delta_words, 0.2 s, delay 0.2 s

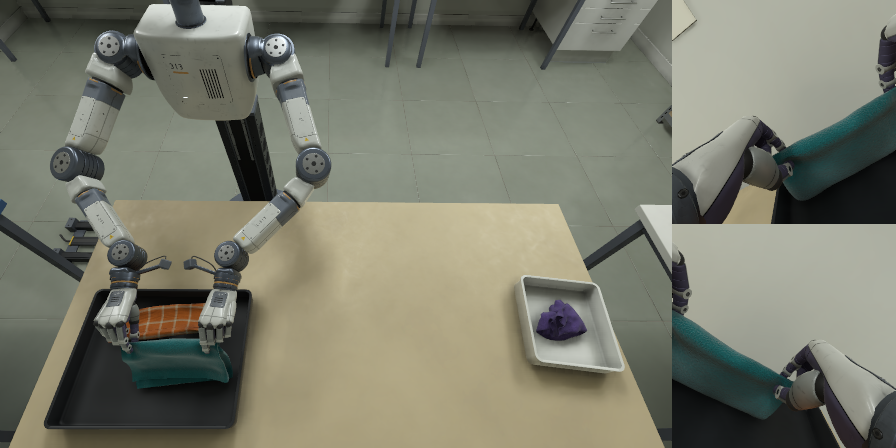R -486 873 202, 12 75 -65, 0 -66 -75, 0, tips 16 37 124, 16 60 126, 7 45 63, -10 43 56, -22 42 51. L -296 874 203, -12 75 -65, 1 65 76, 0, tips 16 -38 122, 16 -61 125, 6 -45 63, -10 -43 56, -22 -42 51. Base. Camera 992, 1 84 54, 100 -2 0

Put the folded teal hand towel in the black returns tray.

R down 8 away 16 tipaway 2 close 1t500509497i501491497m500500500r500500500l501499500 L left 1 down 8 away 16 tipaway 2 open 1t501489496i503516494m500501501r500500500l501501501
